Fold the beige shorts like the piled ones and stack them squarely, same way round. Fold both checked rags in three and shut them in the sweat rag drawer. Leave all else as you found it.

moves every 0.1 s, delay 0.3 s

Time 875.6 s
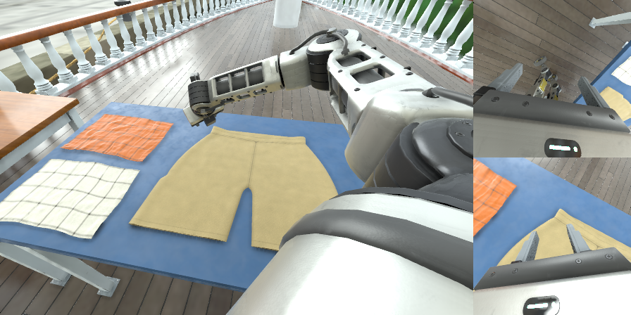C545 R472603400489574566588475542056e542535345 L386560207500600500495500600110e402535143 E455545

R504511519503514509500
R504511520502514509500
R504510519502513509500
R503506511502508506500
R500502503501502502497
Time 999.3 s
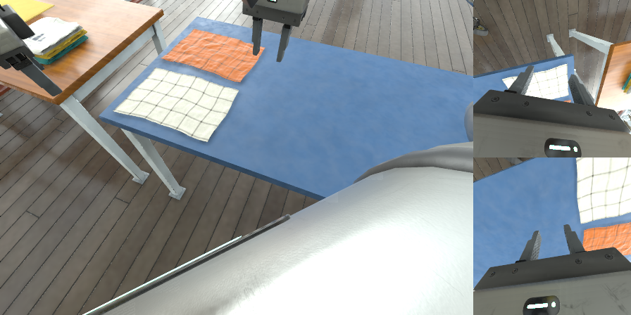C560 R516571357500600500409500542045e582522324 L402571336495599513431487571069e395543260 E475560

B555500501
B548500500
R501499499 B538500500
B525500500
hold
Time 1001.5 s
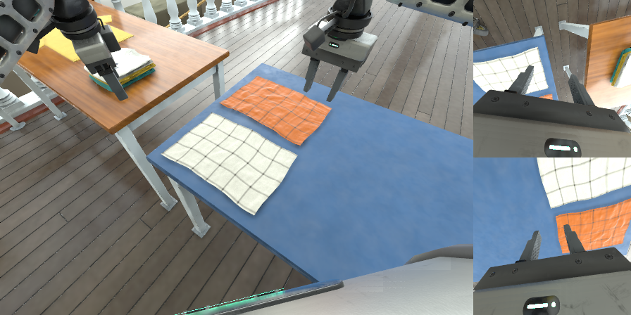C552 R550573345500600500425500566045e604525297 L434573357499599514454487588069e407545288 E491553

hold
hold
hold
R495508504 L516508488499497500497e500504499
R490517508 L533517475498495500495e499505498
R488520510500499500500 L538520471497495500500e500503499
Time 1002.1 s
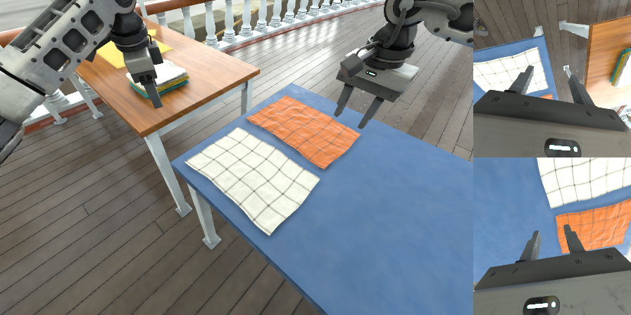C550 R562574339500600500432500573045e610525285 L448574363500599514463487592069e413546297 E497550

R488519510 L535519472497494499497e503503501
R489519509 L534520474497494499500
R489520508500499500503 L533520475497494499497e511510502
R489519508 L532519476497494499500e512509502
R490519508 L530519477497494499497
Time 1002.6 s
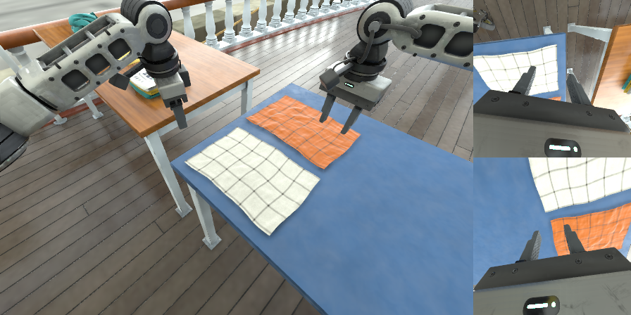C550 R556583343500600500431500572045e606528290 L464583350500599510454491588061e413547297 E497550

R491519508 L528519478497494500500
R491520507500499500500 L526520480497494500497
R491519506 L524519482498494499500
R491519506 L523519483498494499500
R491519506501499500500 L521519485497495500500
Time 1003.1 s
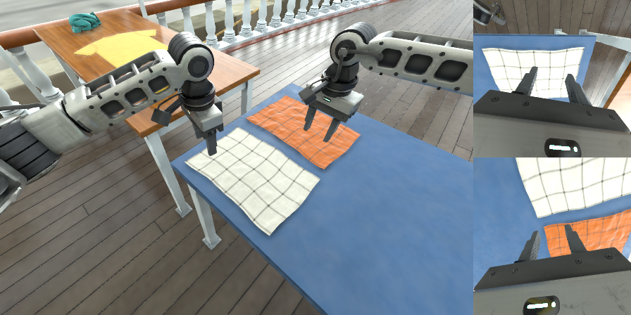C550 R551594348500600500430500572048e600533295 L481594337499600505444496583052e421554297 E497550

R492519505 L519519487497495500500
R493519504 L517519487498496499500
R493519504 L515519488500497499497
R493519504 L514519489500497500500
R494519504 L515519489500498500500
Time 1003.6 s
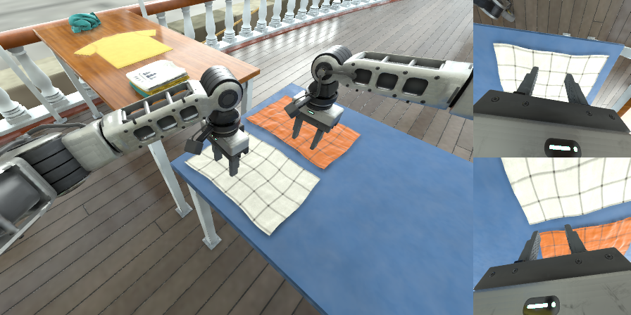C550 R546605351500600500429500571048e595537298 L493605328500600500436500577052e429561297 E497550

R494519504 L513519491500498500500
R494518504 L512519492500498500500
R494519503 L511519493500498500500
R494519502 L510519493500498500500
R495519501 L508519494500498500500
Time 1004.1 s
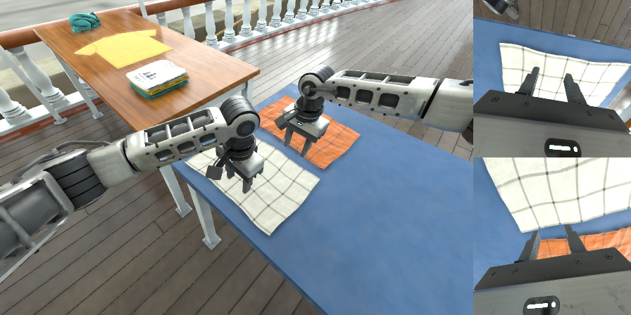C550 R542616353500600500429500571048e590543301 L501615323500600500432500573049e434567294 E497550

R496517502 L506518495500498500500
R498511501 L504510498
hold
L500500500
hold
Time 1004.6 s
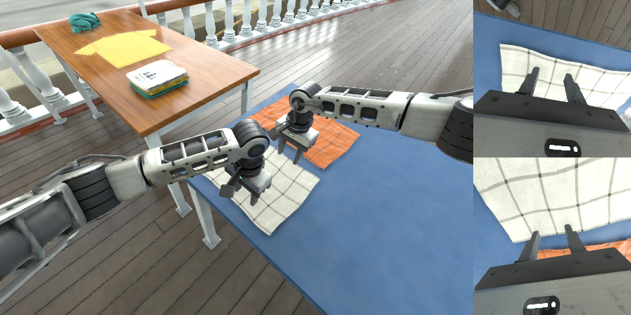C550 R540625354500600500429500571048e585548302 L505626319500600500429500571049e439572292 E497550

R500501500 L499501500
R500505500 L499506500
R500510500 L499510500
R500512501 L499512501
R500511501 L499511501
R499509500 L500509500
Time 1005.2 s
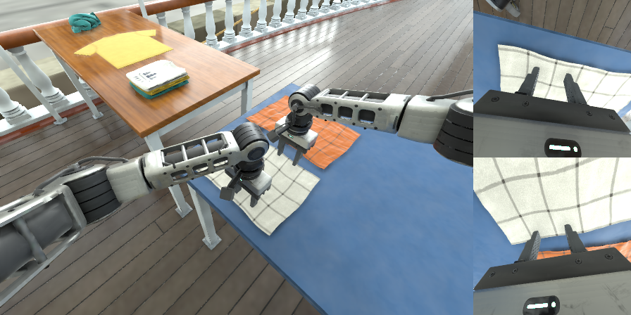C550 R540627354500600500429500571048e584549302 L505627319500600500429500571049e439573291 E497550

R500507500 L500507500501500499500
R500506500 L500506500
R500505500 L500505500500499500500
R500504500 L500504500
R500503501 L500503500500500500500
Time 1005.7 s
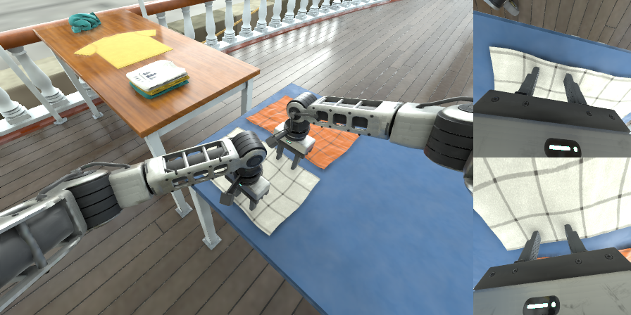C550 R540632354500600500429500571048e582551302 L505633320500600500429500571049e439575290 E497550

R500502501 L500502500
R500502500 L500502500
hold
hold
R500501500499500500490 L500502500500500500490
R500501500499500501490
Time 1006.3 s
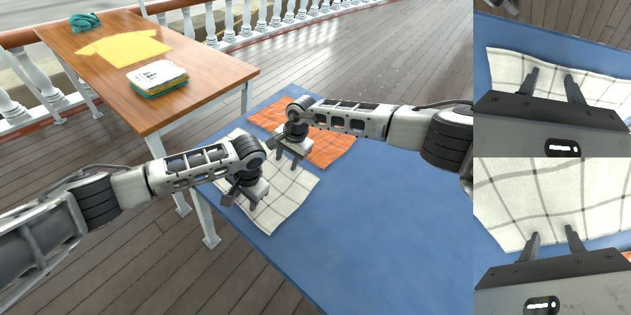C550 R540634355500600500429500571048e581553302 L505634320500600500429500570049e439575289 E497550

hold
R500501500500500500500
R500502500500500500490 L500502500500500500490
R500501500500500500490 L500502500500500500490
R500501500500500500490
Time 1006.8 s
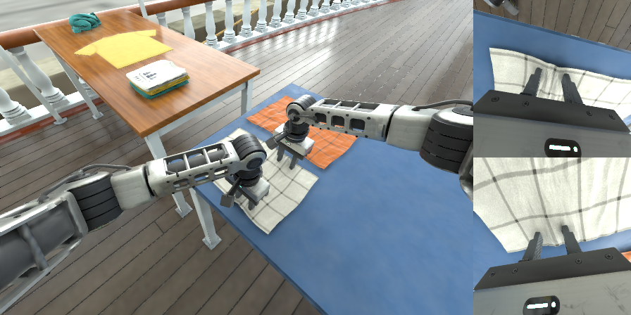C550 R540634355499600500429500571039e581553302 L505634320500600501429500570040e439575289 E497550

R500501500500500500503
R500501500500500500492 L500502500500500500490
R500501500500500500490 L500502500500500500490
L499502500500500500503
hold
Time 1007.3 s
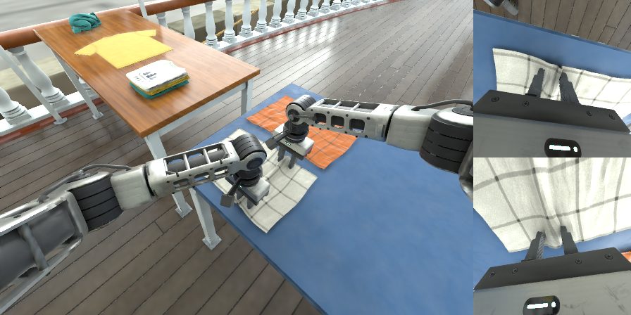C550 R540634355500600500429500571031e581553302 L505634320500600501429500570020e439575289 E497550

hold
R500501500500500500490 L500502500499500500491
R500501500500500500490 Le499498502
L499502499500500500500
hold
L500502500500500500503
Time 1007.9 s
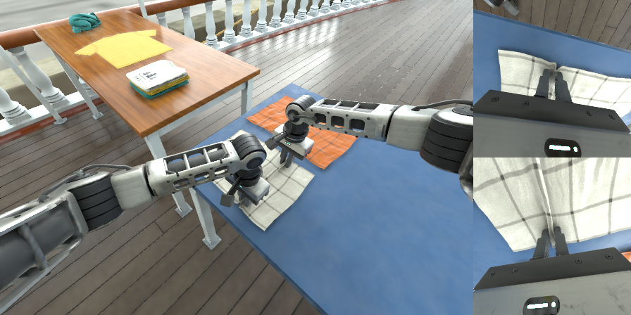C550 R539634355500600500429500571012e581553302 L505634320500600500429500570011e439575289 E497550

R501501500500500500494 L500502500500500500494
R501501500500500500494 L499502500500500500493
L499503499499500500495
hold
hold
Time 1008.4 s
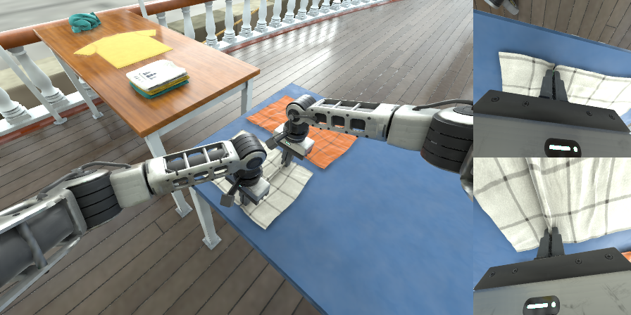C550 R540634354500600500429500570003e581552302 L505634320501600501429500570003e439575290 E497550

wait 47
R500492501 L499493499
R500482501 L499483500
R499477501 L499478501
R499477501 L499477500
R499477501 L499477501
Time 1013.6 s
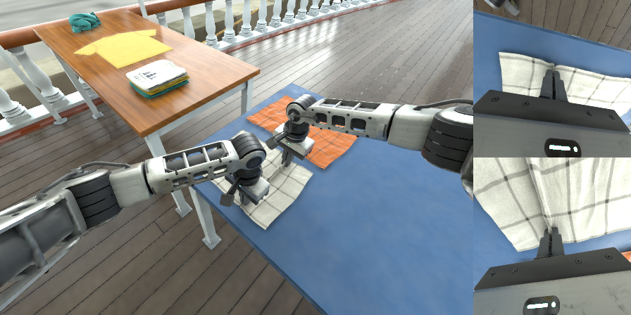C550 R540633354500600500429500570003e582552302 L505633320501600500429500571002e439574290 E497550

R499478501 L499478500500500501500
R499477502 L499478501
R499477502 L499477501
R499477502 L498477501
R499478501 L498477501
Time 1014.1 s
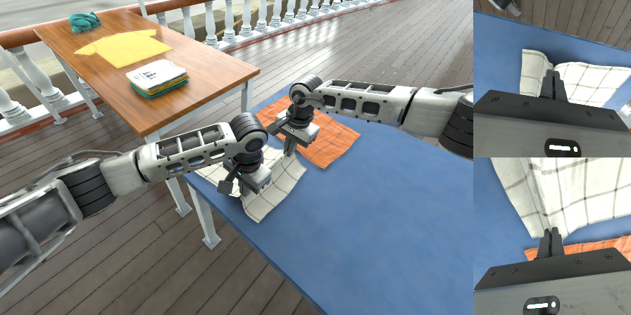C550 R539620355500600500429500571003e585546302 L504620320500600500429500570002e437570293 E497550

R499477502 L498478501e498488506
R499477502 L498477502e497483508
R498477502 L498477502e496479510
R498478502 L498478502e495477510
R498477503 L497477502e495476509
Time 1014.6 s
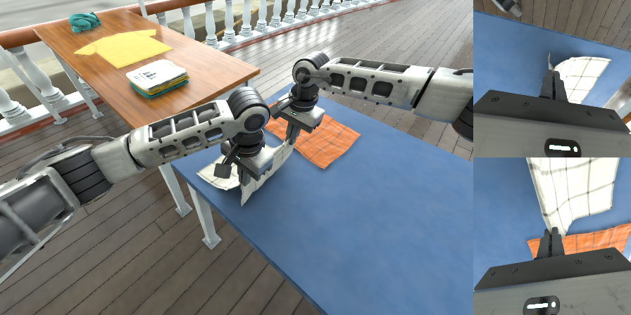C550 R538607356500600500429500570003e586540303 L504607321500600500429500571002e437565296 E497550

R498476503 L497477502e495476508
R498477503 L497477502e496474508
R498477504 L497477503e496473507
R497477504 L497476504e496475505
R497476504 L497476503e496480503
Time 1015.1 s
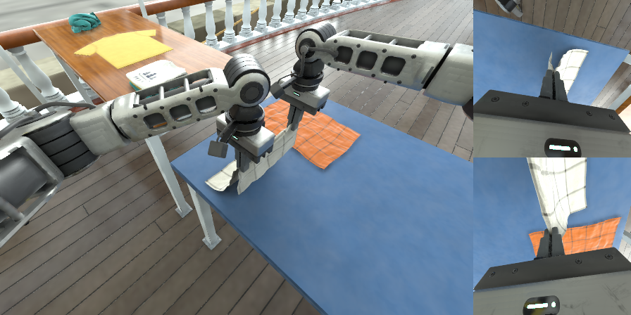C550 R537595357500600500429500570003e586534304 L502595322500600501429500570002e434553301 E497550

R497476504 L497477503e498480503
R497476504 L497477504e498476503
R497477504 L496476504e498477502
R497478504 L496477503e498480501
R498486502 L498486502e498489500
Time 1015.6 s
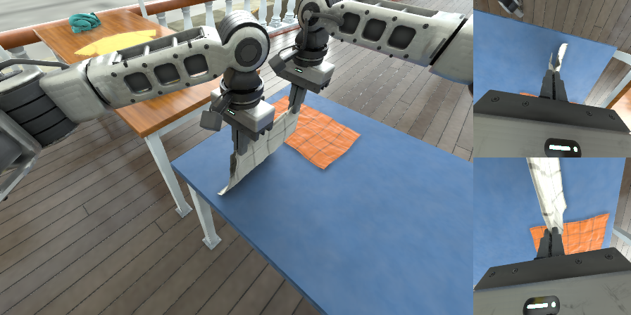C550 R536581359500600500429500571003e584528305 L501582324500600500429500570002e433540304 E497550

R500496501 Le500497500
hold
hold
hold
hold
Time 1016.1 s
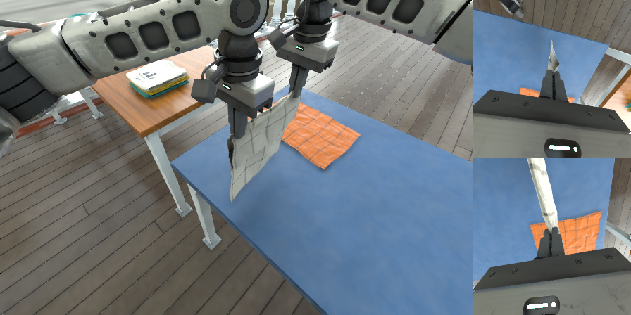C550 R534572360500600500429500570003e581524306 L499572325500600500429500571002e432531304 E497550

hold
hold
hold
hold
hold
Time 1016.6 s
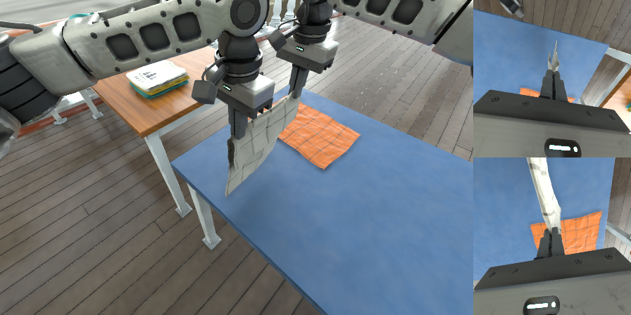C550 R534573360500600500429500570003e581524306 L500573325500600500429500570002e432531304 E497550

hold
hold
hold
hold
hold
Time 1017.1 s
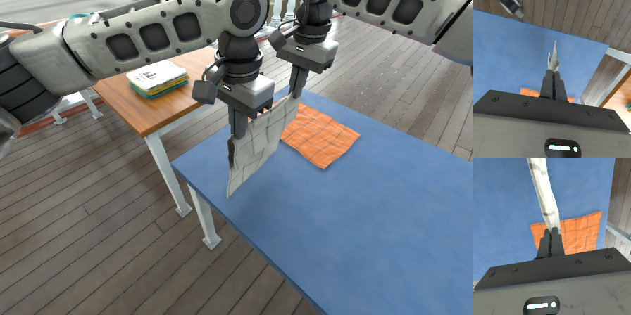C550 R535573360500600500429500570003e581524306 L500573325500600500429500570002e432531304 E497550

hold
hold
hold
hold
hold
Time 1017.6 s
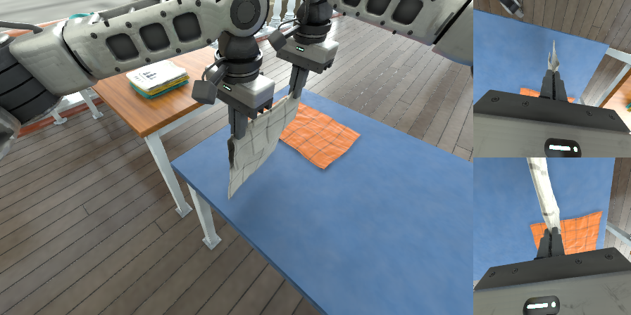C550 R535573360500600500429500571003e581524306 L500573325500600500429500570002e432531304 E497550

hold
hold
hold
hold
hold
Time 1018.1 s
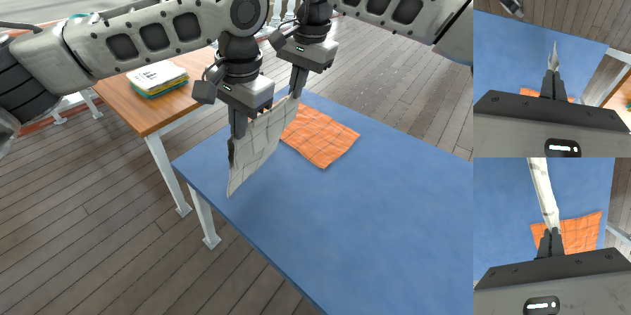C550 R535573360500600500429500571003e581524306 L500573325500600500429500570002e432531304 E497550

hold
hold
hold
hold
hold
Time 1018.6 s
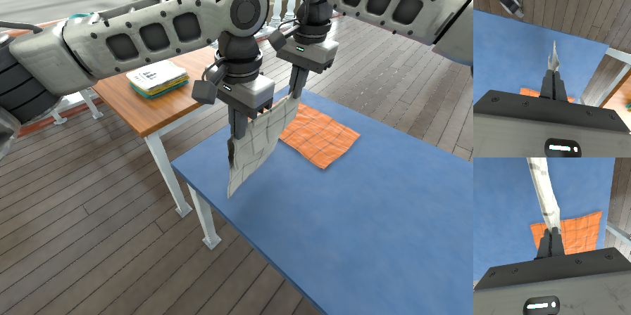C550 R535573360500600500429500570003e581524306 L500573325500600500429500570002e432531304 E497550

hold
B500500499
B500500493
B500500481
B500500468
R502500500 B500500456
L501500499 B500500447
B500500438
R501500500 B500500432
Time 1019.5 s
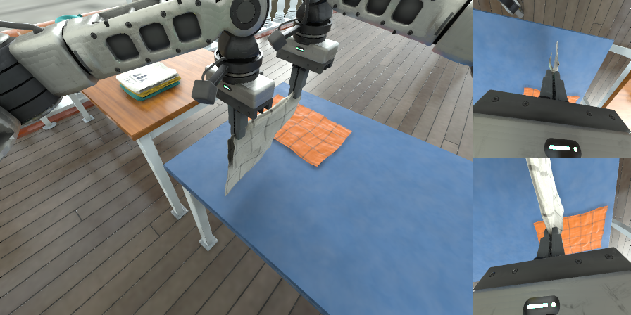C550 R535573360500600500429500571003e581524306 L500573325500600500429500570002e432531304 E497550

L501500500 B500500428
R501500500 B500500426
B500500426
B500500428
B500500433
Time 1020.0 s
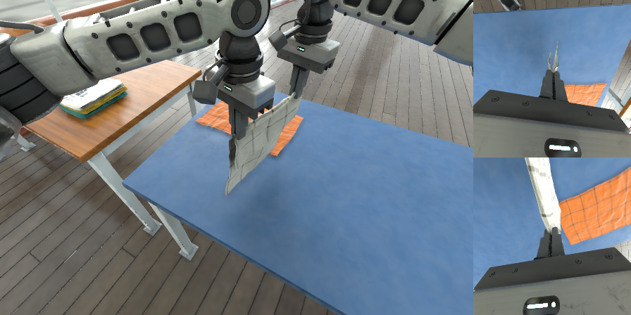C550 R535573360500600500429500571003e582524305 L500573325500600500429500570002e432531304 E497550

B500500440
B500500448
L499500500 B500500458
R499499500 B500500470
L498500500 B500500482
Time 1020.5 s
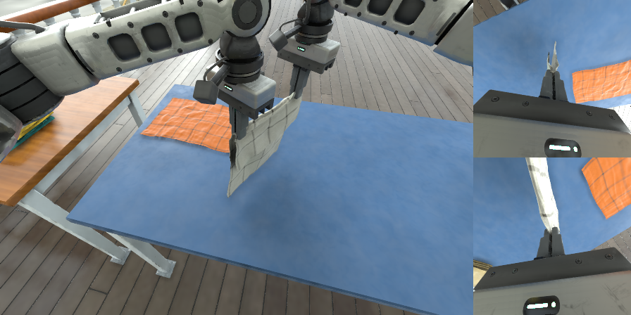C550 R535573360500600500429500570003e582524305 L500573325500600500429500570002e432531304 E497550

hold
R499500501
hold
hold
hold
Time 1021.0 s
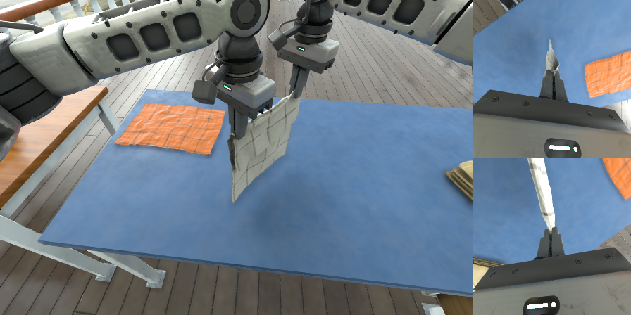C550 R535573360500600500429500570003e581524305 L500573325500600500429500570002e432531304 E497550

R500500500 L500500500
hold
hold
hold
R506500500502503501500 L503500504502503501500
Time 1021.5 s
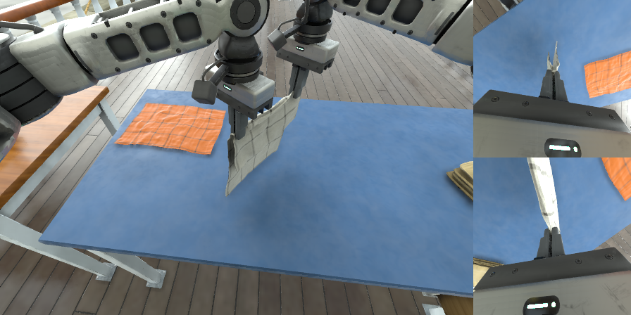C550 R535573360500600500429500571003e581524306 L500573325500600500429500570002e432532304 E497550

R511500500503506502500 L506500508503506502500
R513501499504507503500 L507500509504507503500
R512501499504507503500 L507501509504507503500
R512501499504506502500 L507501509504507502500
R513501499504506502500 L507500509504507502500
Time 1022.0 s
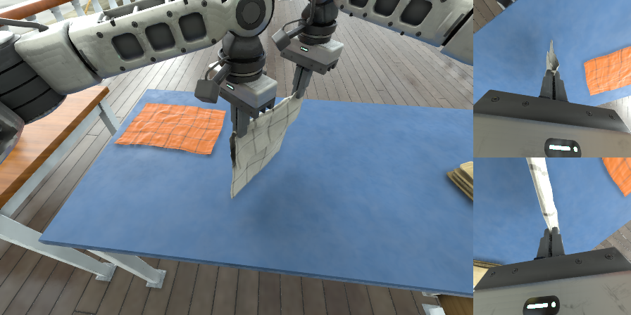C550 R537573360498600502432497574003e584525304 L501573327499600503432497573002e434531305 E497550

R513501499504507502500 L506500509504507502500
R513500499504507502500 L506501509504507503500
R512500499503507503500 L507501510504507503500
R512501500503507503500 L507500509504507502500
R513501500504507502500 L507500509504507502500
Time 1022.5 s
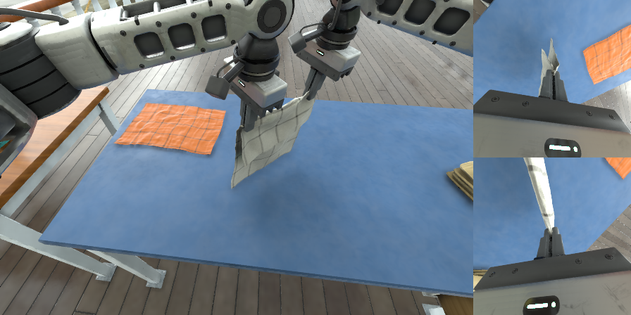C550 R544573360495599511443488581003e594526299 L505573332495599510443489581002e439529305 E497550

R513500499504506502500 L506501509505506502500
R513500499504506502500 L506501509504506503500
R512501500504507502500 L507500509504507503500
R512501499504507503500 L507500509504507502500
R512501499504507503500 L507500510504507502500
